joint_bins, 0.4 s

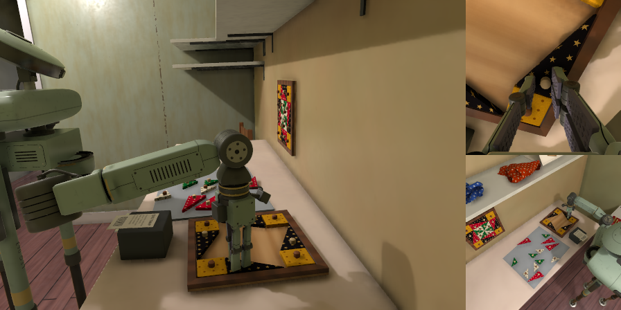R joints 77 104 -79 86 -76 101 -14, 691 -291 41, 0 0 -100, 43 -90 0, 23. Torso joints 519. Base. Camera 668 -890 426, 4 97 -25, 100 -5 -4

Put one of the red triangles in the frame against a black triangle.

127 135 134 125 135 135 126 48 128 128 128 128
